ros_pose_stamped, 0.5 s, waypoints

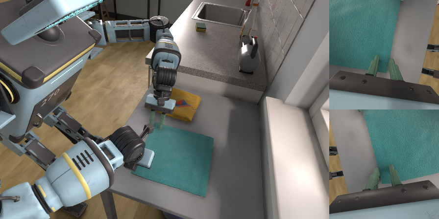R 504 -127 824, 0 37 -93, 100 -1 0, 28. L 497 55 824, 0 -38 -93, -100 0 1, 28. Base. Camera 662 -496 1437, -18 72 -67, 95 31 8
right_pose: {position: {x: 0.5038, y: -0.1274, z: 0.8244}, orientation: {x: -0.698, y: -0.690, z: -0.136, w: 0.134}}
right_gripper: {position: 0.0282}
left_pose: {position: {x: 0.4975, y: 0.0551, z: 0.8243}, orientation: {x: 0.695, y: -0.693, z: 0.134, w: 0.138}}
left_gripper: {position: 0.0279}
base: {forward: 0.0000, left: 0.0000, turn_left: 0.000}

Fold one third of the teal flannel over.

right_pose: {position: {x: 0.5038, y: -0.1273, z: 0.8152}, orientation: {x: -0.698, y: -0.690, z: -0.136, w: 0.134}}
left_pose: {position: {x: 0.4986, y: 0.0550, z: 0.8146}, orientation: {x: 0.695, y: -0.693, z: 0.134, w: 0.138}}
base: {forward: 0.0001, left: 0.0002, turn_left: 0.000}
